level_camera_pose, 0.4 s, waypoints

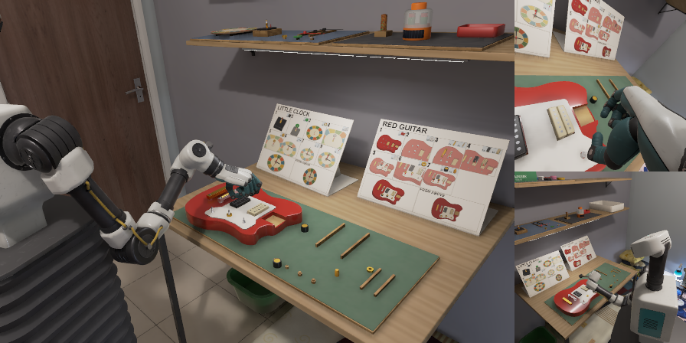R -76 587 1104, 19 98 10, 98 -19 -7, 14, tips 17 26 106, 18 67 108, 6 44 74, -10 41 65, -22 39 59. Base. Camera 1504, -3 41 91, 100 8 0
R481647526519598510598481493014t500500500i500500500m500500500r500500500l500500500 B500500500

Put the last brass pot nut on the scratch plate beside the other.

R506646508549583526585448507015i499500499
